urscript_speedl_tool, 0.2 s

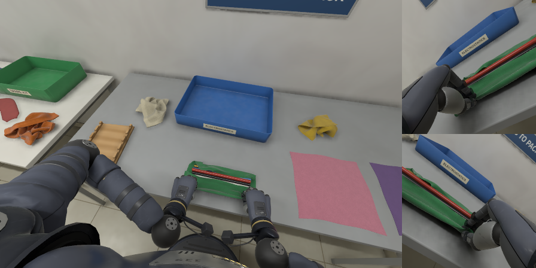R 162 614 182, -1 92 40, 13 -39 91, 0, tips 15 40 123, 21 52 126, 4 50 125, -13 47 122, -28 49 110. L -26 614 222, 14 92 37, -18 39 -90, 0, tips 13 -38 125, 20 -49 125, 4 -47 125, -13 -47 122, -28 -49 110. Base. Head 10 52. Camera 641, 0 79 61, 100 0 0

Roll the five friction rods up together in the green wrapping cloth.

speedl(in_tool([0.000, -0.010, 0.003, -0.18, 0.00, -0.02]), a=5) # right
rq_move(255) # right
set_thumb([0.000, 0.000, 0.000]) # right
set_index([0.000, 0.000, 0.000]) # right
set_middle([0.000, 0.000, 0.000]) # right
set_ring([0.000, 0.000, 0.000]) # right
set_little([0.000, 0.000, 0.000]) # right
speedl(in_tool([-0.003, 0.008, 0.005, 0.15, -0.01, 0.01]), a=5) # left
rq_move(255) # left
set_thumb([0.000, 0.000, 0.000]) # left
set_index([0.000, 0.000, 0.000]) # left
set_middle([0.000, 0.000, 0.000]) # left
set_ring([0.000, 0.000, 0.000]) # left
set_little([0.000, 0.000, 0.000]) # left
set_base([0.000, 0.000, 0.00])
set_head([0.00, 0.00])
